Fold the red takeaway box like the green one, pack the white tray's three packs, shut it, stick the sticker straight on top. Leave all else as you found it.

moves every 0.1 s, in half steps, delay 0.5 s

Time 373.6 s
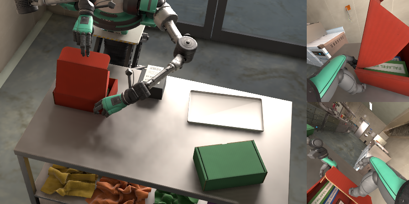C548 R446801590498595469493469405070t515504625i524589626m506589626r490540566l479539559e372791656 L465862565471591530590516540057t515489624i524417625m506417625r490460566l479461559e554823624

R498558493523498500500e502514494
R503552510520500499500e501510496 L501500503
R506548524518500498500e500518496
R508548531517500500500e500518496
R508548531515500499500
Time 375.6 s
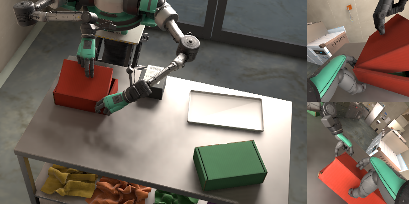C548 R448836598500600493494493400073t516502624i524589626m506589626r490540566l479539559e370806655 L466862566470591530590516541057t515489624i524417625m506417625r490460566l479461559e555823625

Rt500510501
Rt501511501
R501502498t501512500
R501512503492498499500t501512500
R504522508483494500500t501512500
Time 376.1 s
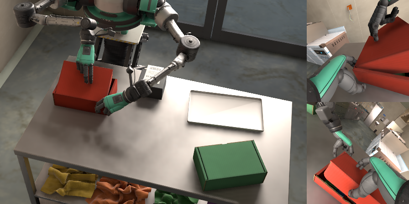C548 R447841594499600492494492400075t514499624i524589626m506589626r490540566l479539559e370807655 L466862566470591530590516541057t515489624i523417625m506417625r490460566l479461559e555823625

R503528510474496501500 Li501503500
R500526511474498501500t502512501 L499500502
R503518510494500500500 Li502503500
R504512508515500499500
R504510506528500500500t502509500
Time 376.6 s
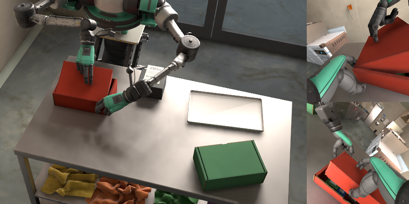C548 R447842595500599489496489401072t514502624i524589625m506589626r490540566l479539559e368809656 L466862566470591530590516542057t515489624i523417625m506417625r490460566l479461559e555823625

R504514506534500500500m501499500
R504516506537498499500m501497500e518494487
R505518504535498498500t500509500
R503518503524498498500t499509500i500496500m502494501
R501514503513500499500t499504500i500498500m501494501
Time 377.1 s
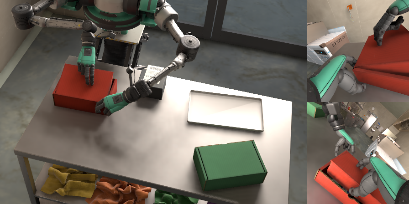C548 R448846597500598482497482402070t515506625i523590625m505591625r490540566l479539559e367811657 L466862566470591530590516542057t515489624i524417625m506417625r490460566l479461559e555823625

Rt499494500
R500506504t499492500i500501500m501496501 Li500500499
Rt499493500m500496501
Li499499500
R499502504t500501500i500498500m500495501 L503492499
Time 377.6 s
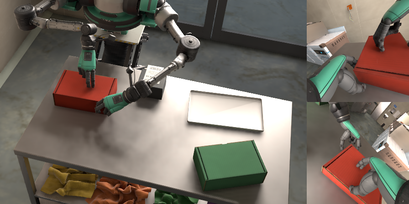C548 R448850599500600507497507400062t516512624i523589625m506590625r490540566l479539559e370811654 L466862566470591530590516541056t515489624i525419625m506417625r490460566l479461559e555823625

R486476503t500505500m500497500 L507454492
R465448502502502501500t500512500i500494501m499495500r500500498l500501498 L512418485498498499500
R432450498498506499500t501522498i500489500m499491498r500500497l500500497 L509418488490490498500t500495500i500503500m500503500e517462506
R408476500497508501500t501522497i499488499m499489498l501500497 L505444498482480497500t500498500i500502500m500502500
R394496499497508501500t500495500i500499499m500499500r500500502l500500502 L502466505478474496500t500495500i500502500m500503500
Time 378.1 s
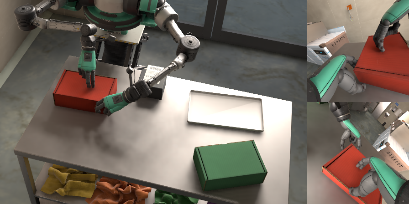C548 R448850599500600507497507400070t515505625i523590625m507590625r490540566l479539559e370811654 L466862566471591530590516541056t515489624i524418625m506417625r490460566l479461559e555823625

R393498496497508501500t499489501i500502500m500501501r500500502l500500502e438502562 L502472507476472495500t500490499i500505500m500505499r500500498l500499498
R393498496498508499500l500500503 L502476507475470497500t500499500i500501500m500501500r500500501l500499500
R394496497496510500500t500498500i501498500m500497500r500500501 L501476509474470497500t500493499i500505500m500504499r500500499l500500499
R394498499496510500500t500501500m500497500 L501480513474470497500t500502500i500501500m500501500r500500501l500500501
R394498497497510501500t500504500 L501480515474470497500t500499500i500502500m500502500
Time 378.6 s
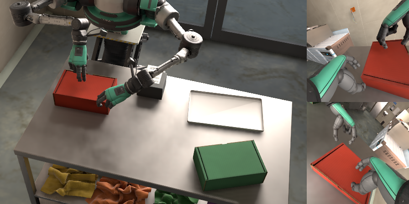C548 R434842599500600507493507400035t516527623i523577625m506578624r490540563l479539556e360809663 L468847564470593520586518548052t515487624i524420625m506419626r490460566l479461559e560816627

R393500496497508501500i500499500 L502482518474470497500t500499500i500501500l500500501
R393498496497508501500t500510499i499496500m500496500r500500498l500500498e468498563 L501484520476470495500t500493500i500503500m500503500r500500499l500500499
R392498498496508500500t500503500i500495500r499500500l500500499 L501486520476470495500t500499500r500500501l500501500
R394498497496510500500t500507499i500496500r500500499 L501486520474470497500t500494499i500504499m500504499r500500499l501500500
R394498497496510500500t500499500i500499500r500500501l500500501 L500486522474470497500t500501500i500502500m501501500r500500501
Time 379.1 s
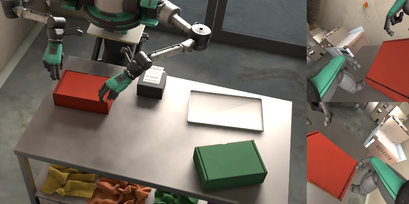C548 R406842598501600504485504401048t515515624i524579625m506578625r490540566l479539560e347811679 L468842565472595491572528564042t515480624i524424625m506423625r490460565l479461559e569811634

R401498497497508501500t500501500i500499500 L500486522474470497500t500498500m500501500e492498493
R436500500t501511498i499494499m500494499r500501499l500500499 L500486522474470497500t501490498i499505499m500505499r500500498l500500499
R475500499499502502500t500500501i500499500m500499500r500500501l500500501 L499486519475470497500t500500501i500502500m500503500r499500500l500500501
Rt500503500i500498500m500498500r499500500l501500500 L501494513484480496500t500494499i500504500m500503500r500500499l500500499
Rt499494501i500501501m500501501r500500501l500500501 Lt499506501i501499501m500500501r500500501l500500501
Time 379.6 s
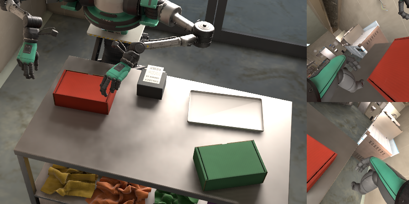C548 R379842597501600501478501403036t515523624i524574625m506574625r490540565l479539559e341811694 L469838569481591463555541573034t515476624i524428625m506427625r490460566l479461559e571811636

hold
R502498501 Li500498500
hold
hold
hold
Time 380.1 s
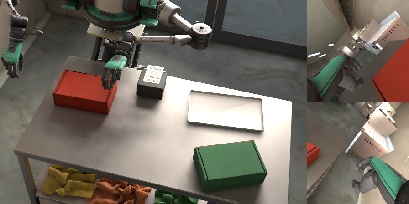C548 R368842596500600500475500403030t515526624i524571625m506572625r490540566l479539559e340811697 L469835573494583444540553574026t515472624i524432625m506430625r490460565l479461559e568812633

R502498501
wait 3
B497500502
B488501509
B474503518
L504494508499500502500 B459505528
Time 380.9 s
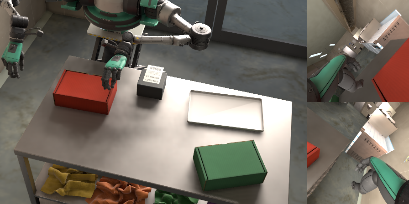C548 R369841596500600500475500403034t515523624i523572626m506572625r490540566l478539560e340811697 L470835573494583445541553575031t515476624i524430625m506430625r490460566l479461560e567812633

B448505535
B440505541
B435505545
B434506546
B437506544
B442505540
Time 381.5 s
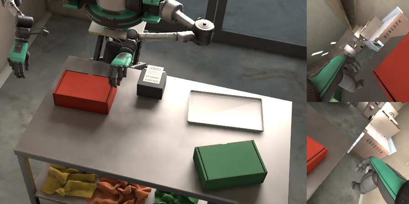C548 R379842601500600501480501402034t515523624i523572626m506572625r490540566l478539560e347811701 L481836583497583445536552577031t515476624i524430625m506430625r490460566l479461560e578812654

B451504534
B463503526
B477503516
L497506490 B490501507
hold
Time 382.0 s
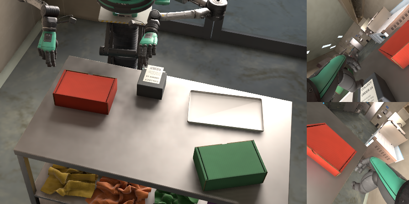C548 R409841621500600500496500400034t515523624i523572626m506572625r490540566l478539560e360811714 L512835619505583444524553581031t515476624i524430625m506430625r490460566l479461560e596812702

hold
hold
L500496504
hold
hold
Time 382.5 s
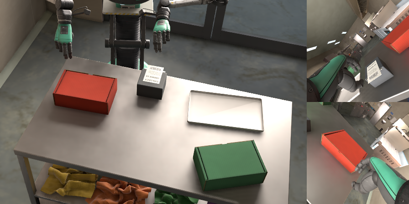C548 R420841630500600500502500400034t515523624i523572626m506572625r490540566l478539560e364811718 L523835636509583445518553583031t515476624i524430625m506430625r490460566l479461560e601812719

hold
hold
hold
L499502502497500501500
L499520502486500503500
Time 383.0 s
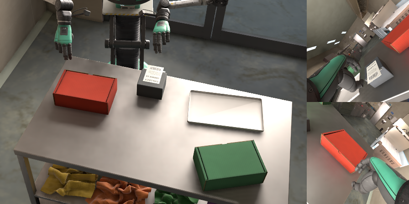C548 R419841630500600500502500400034t515523624i523572626m506572625r490540566l478539560e364811718 L523835635509583445518553583031t515476624i524430625m506430625r490460566l479461560e601812719

L499542502473500505500
L499554502466500506500
L497556501465500508500
L494560493472502507500
L492562482479502505500
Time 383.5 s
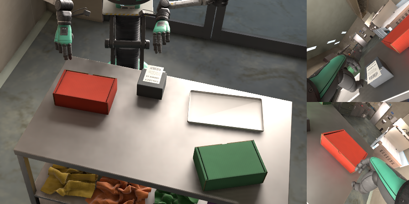C548 R419841630500600500502500400034t515523624i523572626m506572625r490540566l478539560e364811718 L523836635508582444518554582031t515476624i524430625m506430625r490460566l479461560e601813720

L493540472
L492516469496500500500e485506477
L493498467
L494498470
L496498482
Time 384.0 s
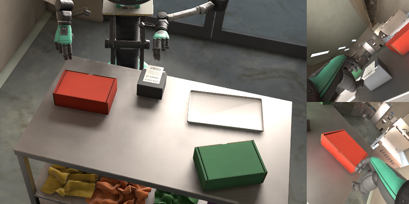C548 R419841630500600500502500400034t515523624i523572626m506572625r490540566l478539560e364811718 L522849633504565425515574565031t515476624i524430625m506430625r490460566l479461560e600824721

hold
hold
Lt500498500i500502500m500502500
L500500500t500496500i500504500m500504500
Lm500504500
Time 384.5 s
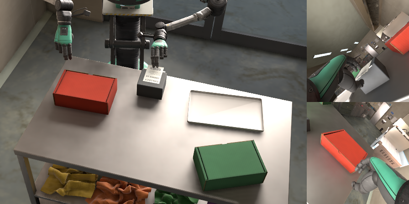C548 R419842630500600500502500400034t515523624i523572626m506572625r490540566l478539560e364811718 L520853625504563422514577563031t515476624i524430625m506430625r490460566l479461560e597825716

Lt500496500i500504500m500505500
Lt500497500i500504500m500505500
Lt500497500i500504500m500505500
Lt500497500i500504500m500505500
Lt500497500i500504500m500505500
Lt500497500i500504500m500505500
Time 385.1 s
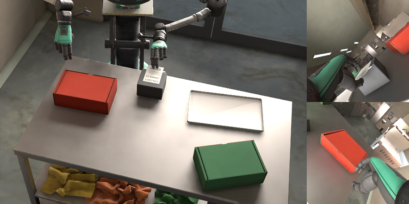C548 R419842630500600500502500400034t515523624i523572626m506572625r490540566l478539560e364811718 L520853625504563422514577563023t515473624i524434625m506435625r490460566l479461560e597825716

Lt500497500i500504500m500505500
Lt500497500i500504500m500505500
Lt500496500i500505500m500505500
Li500505500m500504500
Lt500496500i500505500
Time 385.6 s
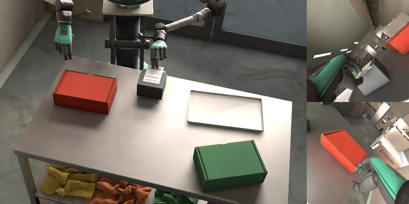C548 R419842630500600500502500400034t515523624i523572626m506572625r490540566l478539560e364811718 L520853625504563422514577563012t515468624i524440625m506442625r490460566l479461560e597825716

Lt500499500i500501500m500501499
Lt500495499i499502499m500503498r500500499l500500499
Lt501491497i498504498m500505497r500500497l500500497
Lt501489496m500506497l501500497
Li499506498m499507497r500500497
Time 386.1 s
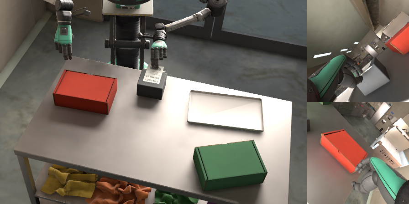C548 R419841630500600500502500400034t515523624i523572626m506572625r490540566l478539560e364811718 L520853625504563422514577563003t515465624i524446626m506447626r490460566l479461560e597825716

Lm499508497r500500497l501499498
Lt501493498l501500498
Lt501492498r500500497l500500498
Lr500500497l500500498
L500500500
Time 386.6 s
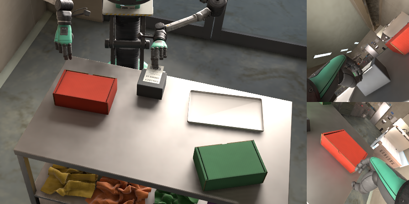C548 R419841630500600500502500400034t515523624i523572626m506572625r490540566l478539560e364811718 L520852625504562422514577562000t515461623i523446625m507447625r490460563l479461557e597825716

L499484497m499508496r500499497l500499498
L500462494
L499448491t501492497i499506498l500499498
L498444493i499504498r499499499
L498444493t501492497l500499499e500474494
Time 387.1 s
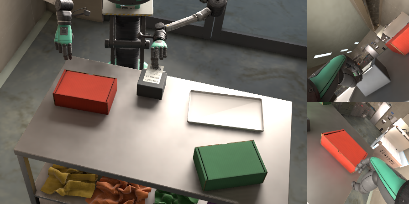C548 R419842630500600500502500400034t515523624i523572626m506572625r490540566l478539560e364811718 L520852625504562422514577562000t515461624i524447625m506448626r490460559l479460554e597825716

L498444493r500498499
L500440500
L501438513
L505432521
L505438521
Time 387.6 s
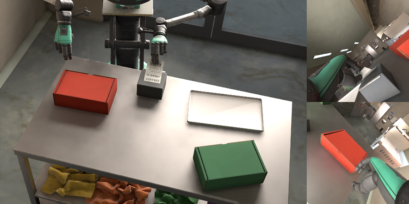C548 R419841630500600500502500400034t515523624i523572626m506572625r490540566l478539560e364811718 L519841623504563422514577563000t515461623i523449625m506451625r490459557l478459551e597821716

L504460512
L500484504
hold
L500500500
L497500501500502500500
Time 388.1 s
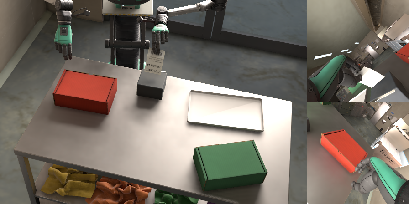C548 R419841630500600500502500400034t515523624i523572626m506572625r490540566l478539560e364811718 L520825626504563422514577563000t515461623i523448625m506451625r490457556l478458551e599815717

R504498508 L478500500500516500500
R508500514 L458502499500530500500e501494503
L447502499500538500500t500492498i499504499r499499500e501494503
R502500505 L444502501500540500500e498496499
L444502501500540500500e497498497
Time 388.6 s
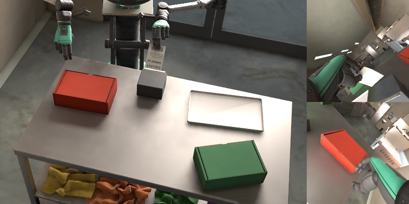C548 R419842630500600500502500400034t515523624i523572626m506572625r490540566l478539560e364811718 L520823626503563422515577563000t515461623i523448625m506451625r490457556l478458551e599815717

L445502499500540500500
L443500498500540500500
L443502498500542500500
L445502499500542500500
L445502499500540500500
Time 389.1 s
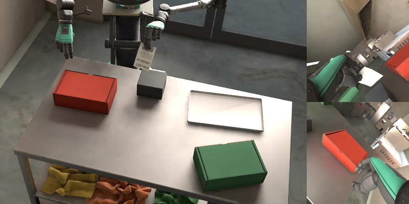C548 R420842631500600500502500400034t515523624i523572626m506572625r490540566l478539560e364811719 L508824626483563424531576557000t515461624i523448625m506450625r490457556l478458551e599814718

L443502498500540500500
L441502497500540500500
L444502496500540500500
L444500496500540500500
L444502496500540500500
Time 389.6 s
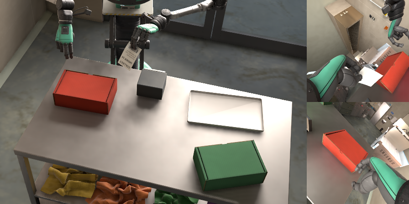C548 R420842631500600500502500400034t515523624i523572626m506572625r490540566l478539560e364811719 L491824626456563436550576541000t515461624i523448625m506450625r490457556l478458551e596813713

L441502497502540501500
L441502497502540501500e444496456
L441500497500540500500t499492497e438500455
L442504495500538500500e428502454
L442502495500538500500
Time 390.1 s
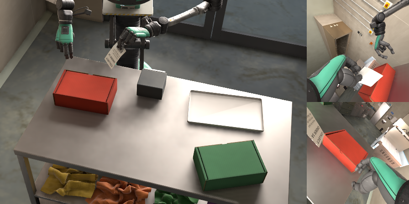C548 R420842631500600500502500400034t515523624i523572626m506572625r490540566l478539560e364811719 L476825626436563456561576521000t515461624i523448625m506450625r490457556l478458551e587808703

L439502497500540500500
L444502496500536500500
L463500497500524500500
L487500500
hold
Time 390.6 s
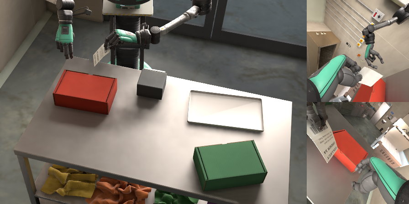C548 R420841631500600500502500400034t515523624i523572626m506572625r490540566l478539560e364811719 L461825625425563480564576499000t515461624i523448625m506450625r490457556l478458551e570807692

hold
hold
hold
R498500499
hold
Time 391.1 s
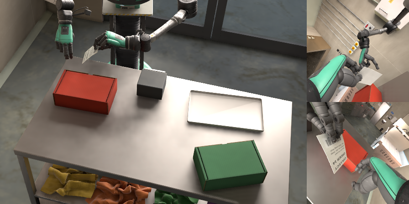C548 R420842631500600500502500400034t515523624i523572626m506572625r490540566l478539560e364811719 L453826626423563494563576487000t515461624i523448625m506450625r490457556l478458551e557808687

hold
hold
B502500500
B506498500
B514496500
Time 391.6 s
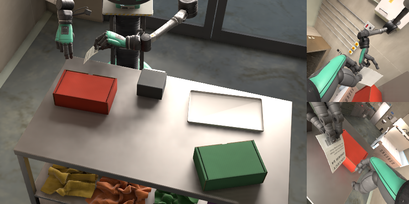C548 R420842631500600500502500400034t515523624i523572626m506572625r490540566l478539560e364811719 L453826626423563494563576488000t515461624i523448625m506450625r490457556l478458551e557808687

Lt499492497m500505498 B521494500
B528492500
B532491500
B535490500
B536490500
B536490500
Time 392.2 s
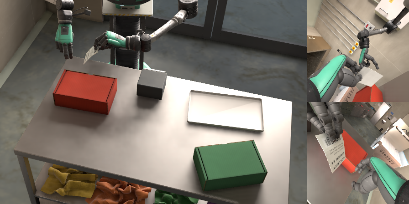C548 R419841629500600500502500400034t515523624i523572626m506572625r490540566l478539560e363811714 L452825623423563494563576487000t515461624i523448625m506450625r490457556l478458551e556808682

B535490500
R500500500 B531491500
B526493500
B519495500
B512496500
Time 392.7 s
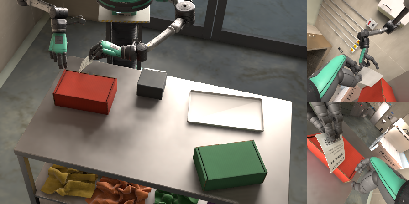C548 R415842611500600500502500400034t515523624i523572626m506572625r490540566l478539560e358811697 L448826605423563494563576488000t515461624i523449625m506451625r490457556l478458551e551808664

hold
hold
hold
hold
hold
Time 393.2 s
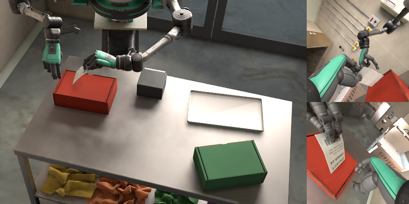C548 R411842597500600500502500400034t515523624i523572626m506572625r490540566l478539560e355811684 L444826591423563494563576488000t515461624i523449625m506451625r490457556l478458551e548808652

hold
hold
hold
L500502500498502499500
L500516496491508501500
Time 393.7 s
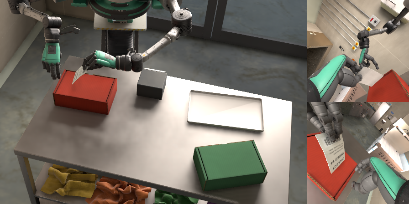C548 R411842597500600500502500400034t515523624i523572626m506572625r490540566l478539560e355811684 L444825591423563494563576488000t515461624i523449625m506451625r490457556l478458551e548808652

L502530490486514503500
L508538490488512504500
L514538492
L518536496
L520536497
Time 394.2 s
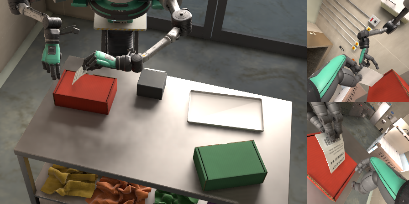C548 R411842597500600500502500400034t515523624i523572626m506572625r490540566l478539560e355811684 L444826591423563494563576486000t515461624i523449625m506451625r490457556l478458551e546809652

L520536497
L520538497
L518536496
L517534496
L510522497
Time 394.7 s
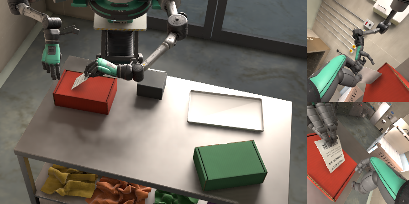C548 R411842597500600500502500400034t515523624i523572626m506572625r490540566l478539560e355811684 L446835589421561495560576477000t515461624i523449625m506451625r490457556l478458551e544815651

hold
hold
hold
R532506495t500501500i500499500m500499500
R562512489t500502500i500498500m500498500
